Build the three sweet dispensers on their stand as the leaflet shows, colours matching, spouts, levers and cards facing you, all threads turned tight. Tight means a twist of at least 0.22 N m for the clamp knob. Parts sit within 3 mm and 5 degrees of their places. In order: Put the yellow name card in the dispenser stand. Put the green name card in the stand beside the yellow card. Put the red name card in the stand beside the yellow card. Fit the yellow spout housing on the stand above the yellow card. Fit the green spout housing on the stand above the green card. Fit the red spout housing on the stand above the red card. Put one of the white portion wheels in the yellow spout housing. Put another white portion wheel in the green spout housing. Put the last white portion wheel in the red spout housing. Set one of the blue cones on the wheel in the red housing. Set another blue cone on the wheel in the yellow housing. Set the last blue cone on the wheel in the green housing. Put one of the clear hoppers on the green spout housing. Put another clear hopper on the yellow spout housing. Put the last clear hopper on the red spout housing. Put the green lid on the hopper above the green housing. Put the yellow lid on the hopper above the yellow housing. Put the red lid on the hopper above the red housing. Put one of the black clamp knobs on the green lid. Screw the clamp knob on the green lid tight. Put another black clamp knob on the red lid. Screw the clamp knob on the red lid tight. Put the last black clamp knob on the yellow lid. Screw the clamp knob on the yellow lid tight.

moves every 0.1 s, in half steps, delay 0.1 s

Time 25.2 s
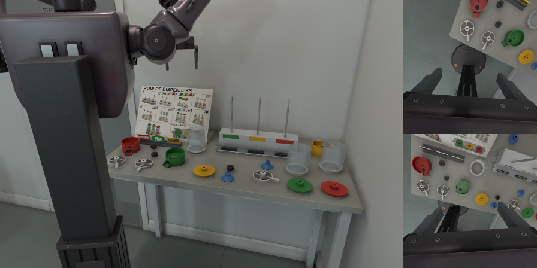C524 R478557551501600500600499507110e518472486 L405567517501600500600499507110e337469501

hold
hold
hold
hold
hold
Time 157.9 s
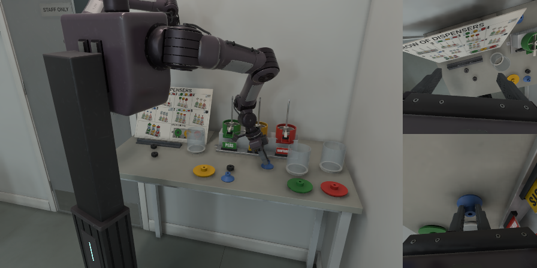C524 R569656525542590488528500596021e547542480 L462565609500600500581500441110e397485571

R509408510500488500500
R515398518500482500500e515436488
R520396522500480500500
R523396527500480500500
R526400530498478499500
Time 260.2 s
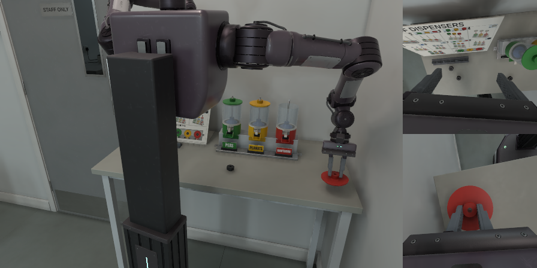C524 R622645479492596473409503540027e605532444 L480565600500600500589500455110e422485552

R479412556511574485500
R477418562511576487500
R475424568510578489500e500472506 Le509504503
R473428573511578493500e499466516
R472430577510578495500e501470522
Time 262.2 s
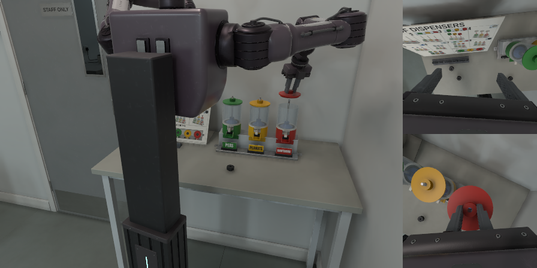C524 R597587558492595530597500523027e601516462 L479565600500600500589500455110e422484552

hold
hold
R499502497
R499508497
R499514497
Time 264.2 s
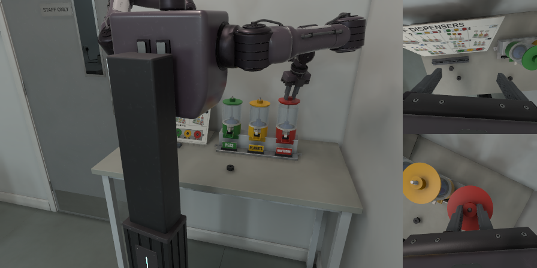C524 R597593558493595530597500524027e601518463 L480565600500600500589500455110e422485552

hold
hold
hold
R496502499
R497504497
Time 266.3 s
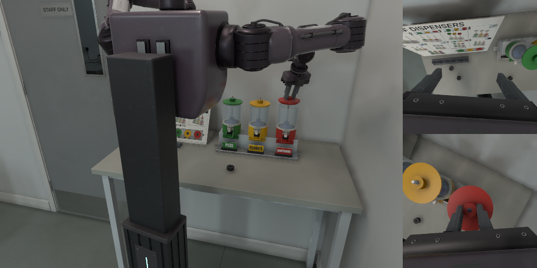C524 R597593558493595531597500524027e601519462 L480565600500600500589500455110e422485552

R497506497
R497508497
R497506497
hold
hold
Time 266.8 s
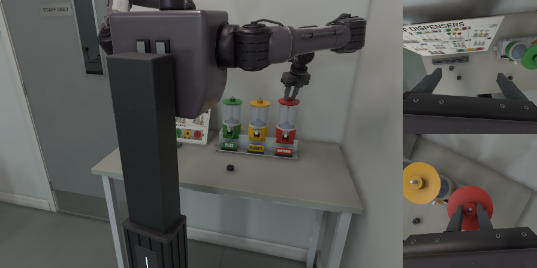C524 R597594558493595531597499523027e602519462 L479565600500600500589500455110e422485552

R497498497
R497492497
R497490497
hold
hold
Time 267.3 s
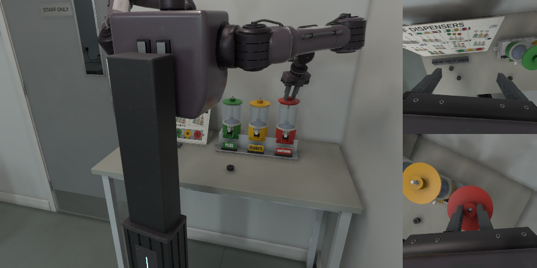C524 R597594558493595530597500524027e602519462 L480565600500600500589500455110e422485552

hold
R498498499502500501500
hold
R499500497
R499502497
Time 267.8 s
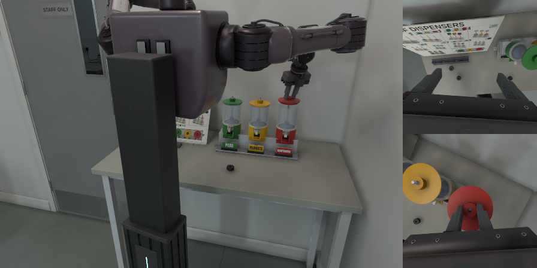C524 R597593558492595531597500524027e602519462 L480565600500600500589500455110e422485552

R499506497
R499510497
hold
hold
hold
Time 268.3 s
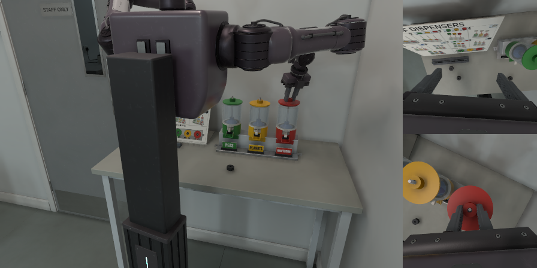C524 R597595558492595531597500524027e602520462 L480565600500600500589500455110e422485552

R496506499
R496516499
R499518497
R499514497
hold
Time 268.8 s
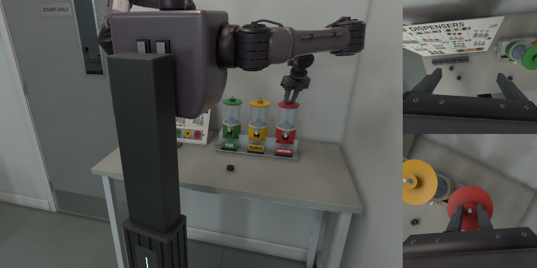C524 R597599558492595531597500524027e602521462 L480565600500600500589500455110e422485552

R499500497
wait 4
R498500499
R499500497
hold
hold
hold
R499500497500500500516
hold
hold
hold
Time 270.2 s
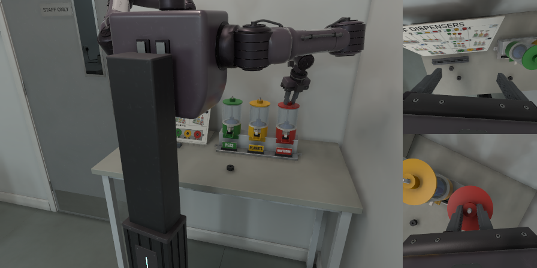C524 R598599558492595532597500523027e602521462 L479565600500600500589500455110e422485552

hold
hold
R497492497 L495502496500500500460
R497474497 L486520491500500500460
R495454496e500478500 L473542485500498500460
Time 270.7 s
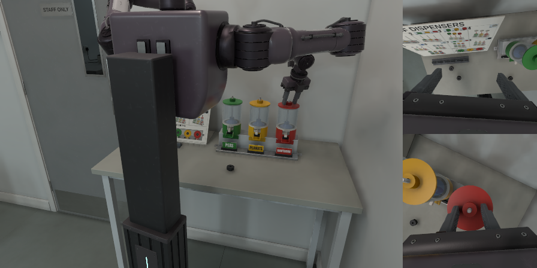C524 R598599558492595531597500524043e602521462 L479566600500600500589500455110e422485552

R488432485e501470492 L461564478500492500500
R479416474496498499500e499462491 L452580473501488498460
R475414462479494493500e481436525 L448586472501486498460
R477416456461490489500e458408562 L448586472500484500500
R479426461458490488500e442402571 L449586475500484500500e460550507
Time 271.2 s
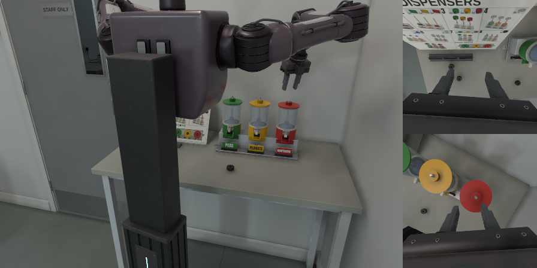C524 R594579551495597522596499527043e601511461 L468586593500600500593500464054e409494554

R483438469465490490500e433404562 L449588475500484500500e456562506
R489454475479494495500e449428533 L451588475500484500500e457570502
R494466481e472458509 L453584471500486500500e463562498
R499482485 L454584468502486501500e464560494
L456584468502484501500e465560490
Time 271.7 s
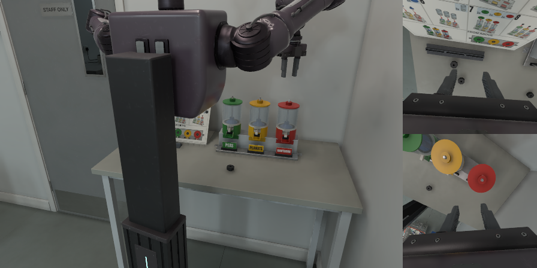C524 R590565545500600500595500532043e589489470 L454611587500600500598500478050e396510554

L456586473500484500500e470560490
L455586476500484500500e474558489
L453586476500484500500e481542487
L456586475501486498500e487540489
L461574478503490499500e489534490
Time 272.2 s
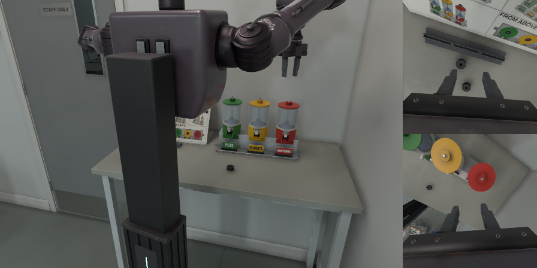C524 R591565545500600500595500532043e589489470 L442636580500600500600500494050e387525550

L469562479502494501500e496530494
L482546485e504518501
L490532492e509512505
L497514497
L499502496
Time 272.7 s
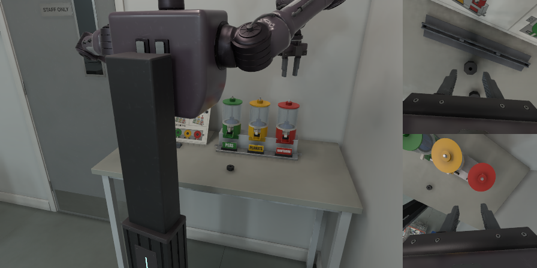C524 R591565545500600500595500532043e589489470 L435650577500600501600500498050e385532548

hold
hold
hold
hold
L503498499
R501500496 L503498497
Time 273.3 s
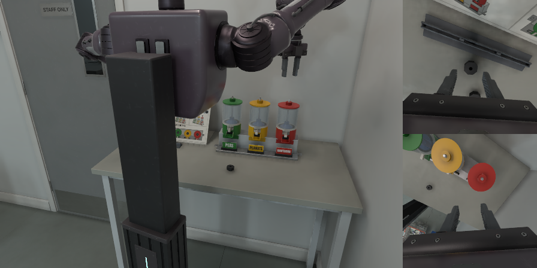C524 R591565545500600500595500532043e589489470 L435650576500600501600500498050e385532548

L503498497
hold
hold
L501516498
L501536498
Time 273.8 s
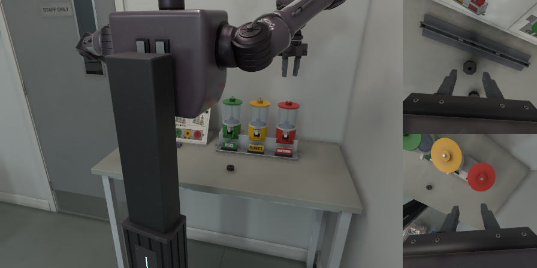C524 R591565545500600500595500532043e589489470 L436650576500600501600500498050e386532548

L501538498
L501532498
L501526498
L499520497
hold
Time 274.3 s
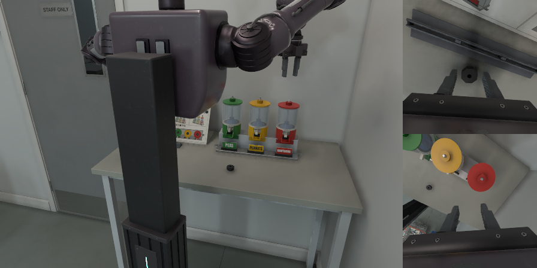C524 R591565545500600500595500532043e589489470 L436660577500600500600500498050e390537550

hold
L501498498500500500460
L501500498500500500460
L499500497500500500460
L499498497500500500460
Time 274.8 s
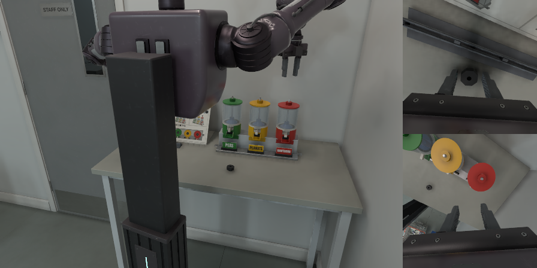C524 R591565545500600500595500532043e589489470 L436661577500600500600500498041e390537551

L499498497500500500466
hold
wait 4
L501480496
L503460497
L513438498500502500500
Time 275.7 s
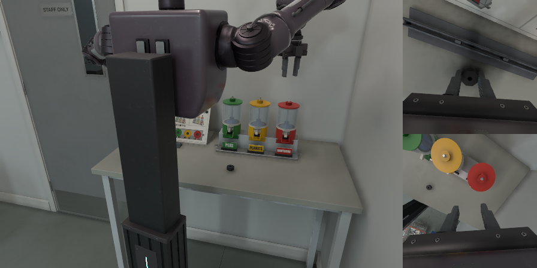C524 R591565545500600500595500532043e589489470 L436660577500600500600500498030e390537550

L524420498500504500500e492470499
L541412497500508500500e506466508
L556414498500512500500
L566422497499512502500
R501500496 L573428497499512502500
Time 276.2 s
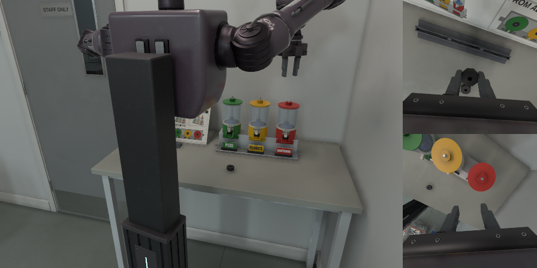C524 R591565545500600500595500532043e589489470 L445639577501600501600499492030e387529550

L578434499500514500500
L582438496500514500500
Re497504508 L583440496500512500500e568476531
L586444495500512500500e576476530
L588448496500514500500e578478526
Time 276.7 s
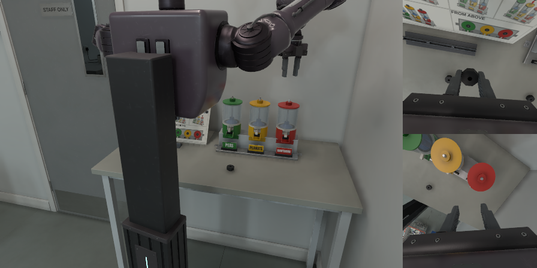C524 R591565545500600500595500532043e589489470 L467621576500600501598500480030e401523557

L590450496498514499500e583468522
L591450499500512500500e592458516
L589452498500512500500e592466510
L590454496501514498500e592462501
L592454497501514498500e592464495
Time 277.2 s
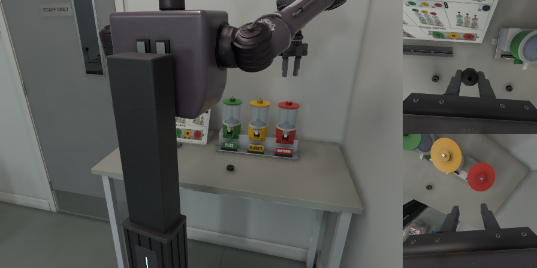C524 R591565545500600500595500532043e589489470 L492607576500600500595500467030e423514562

L590454496501512498500e592476491
L590456496501512498500e597470482
L589458498500512500500e600466472
L589460498500512500500
L581468498
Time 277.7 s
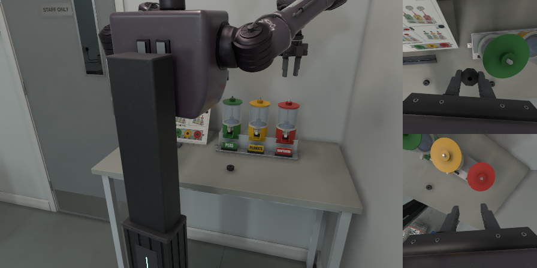C524 R591565545500600500595500532043e589489470 L518595576500600500590500456030e448504558

L566478497501504498500
L545490498
L526500498
L509502499
hold
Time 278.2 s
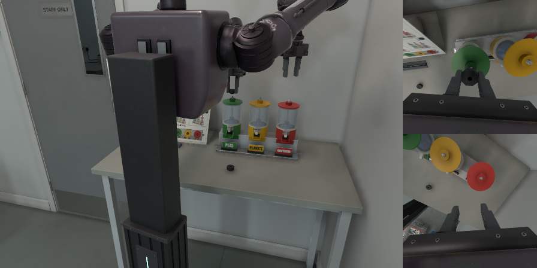C524 R592565544499600500595501532043e589489470 L535590576500600500588500452030e465504551

L496500499
hold
hold
L494504498
L494506500
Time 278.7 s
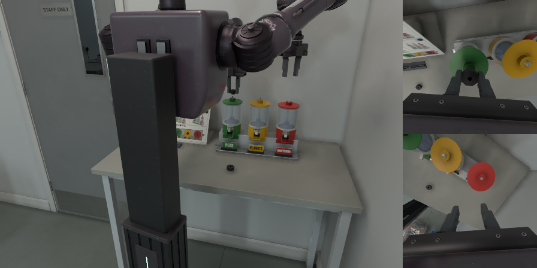C524 R591565545499600500595500532043e589489470 L536591576500600500588500452030e466504551

L494508500
L496508501
L496510499
L497510497
hold
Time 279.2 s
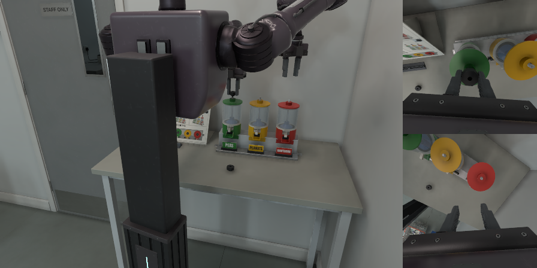C524 R591565545499600500595500532043e589489470 L536593576500600500588500452031e466506551

hold
L495508496500500500500
hold
hold
L495500496
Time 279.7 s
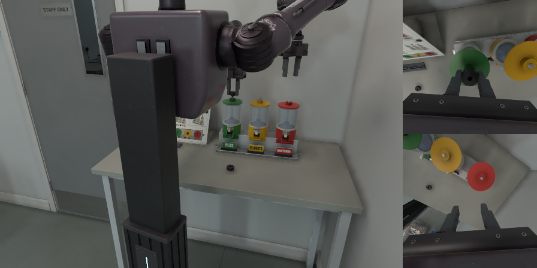C524 R591565544499600500595500532043e589489470 L536593576501600501588500452030e466506552

L495494496
hold
hold
L495496496
hold
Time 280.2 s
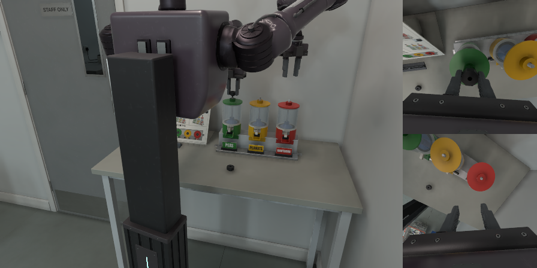C524 R591565545499600500595501532043e589489470 L536593576500600500588500452030e466506552

hold
hold
L494500500
L492500499
hold
hold
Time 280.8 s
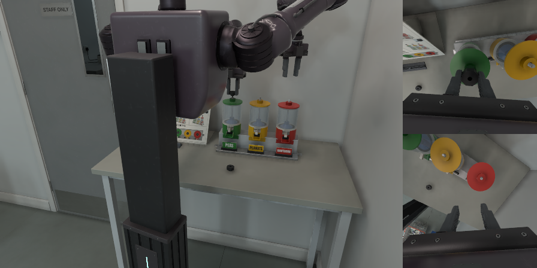C524 R591565545499600500595501532043e589489470 L535593576500600500588500452030e465506552

hold
L497498497
L499500497
hold
L497502497
L495506496
